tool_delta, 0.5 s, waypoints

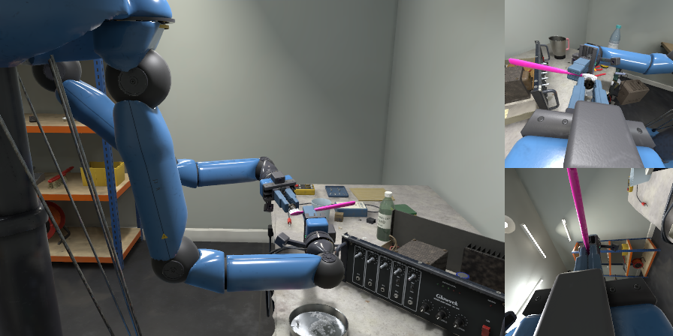R 145 419 1001, -5 -19 98, 2 98 19, 5. L 102 413 1038, 30 17 -94, -95 7 -30, 18. Base. Camera 1393, 0 28 96, 100 0 0

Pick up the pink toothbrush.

R512500503500500500495 L500500501500499543482
